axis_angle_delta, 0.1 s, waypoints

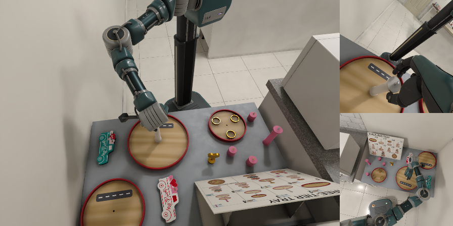R 394 -471 927, 0 0 -100, -88 48 0, 44, tips 15 17 125, 24 77 126, 7 76 125, -10 40 66, -22 39 59. Base. Camera 791 -610 1579, -51 27 -81, 50 87 -3

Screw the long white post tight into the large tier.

position: 0.0 0.0 0.0; rotation: -0.27 -0.14 -0.95 0.8; gripper: 3.4; thumb: 0.0 0.5 0.0; index: 0.0 -0.6 0.0; middle: 0.0 -0.5 0.0; ring: 0.0 0.1 -0.1; little: 0.0 0.1 -0.1
base: 0.0 0.0 0.0
